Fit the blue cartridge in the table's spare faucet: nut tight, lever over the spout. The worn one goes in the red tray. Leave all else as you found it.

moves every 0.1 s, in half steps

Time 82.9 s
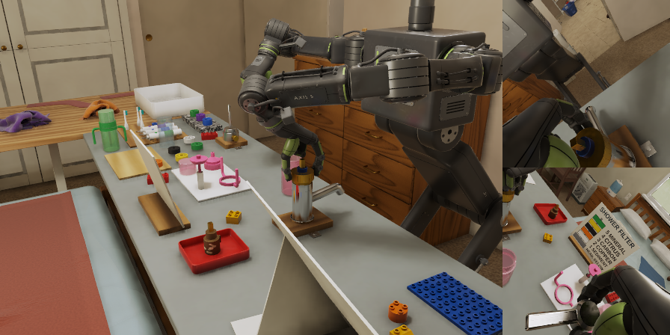C522 R503581582500600500433500426030t516523624i524568625m506568625r490543556l478542550e531550674 L525601494500600500414500450057t515489624i524418625m507417625r490458557l478458551e570544467

L504500499500406500500t500502500i499498500m499499500r500502506l500501503e546498448
L505500496500392500500t500499500r500501504l501502505
L503500498500384500500i500501500r500500503l500500503e581492431
L503500500501382502500r500500502l500500503
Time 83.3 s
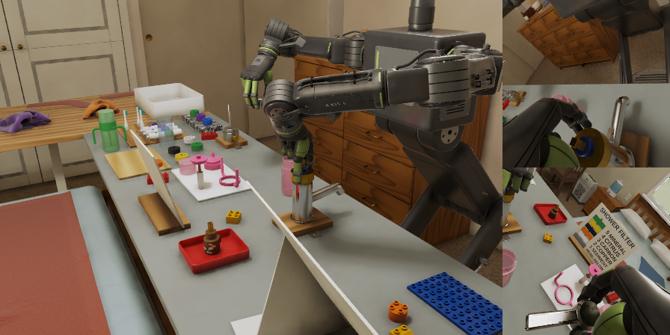C522 R503581582500600500433500426030t516523624i524568625m506568625r490543556l478542550e531550674 L525601494501600499478499402057t515489624i524417625m506417625r490460562l478460556e583543454

L503500500500384503500r500500502l500500502e595476443
L503500500500386503500r500500502
L503500500501398502500r500500502e569462474
L503502500501412502500r500500502l501500501
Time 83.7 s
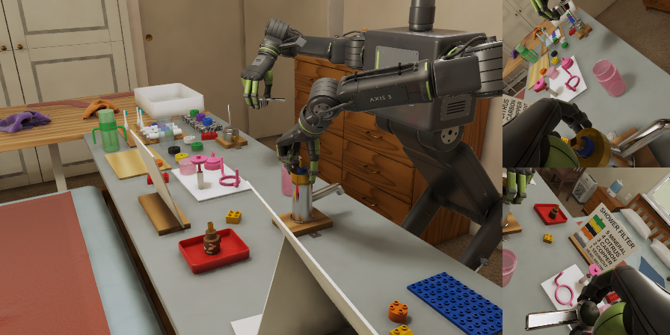C522 R504581582500600500433500426030t516523624i524568625m506568625r490543556l478542550e531550674 L525601494500600500555500417057t515489624i524417625m506417625r490460564l478460558e601537445

L503502500498422501500r500500502e531438504
L503500500500434500500
L503500500501446502500l500501501
L503502500500450500500e497442525
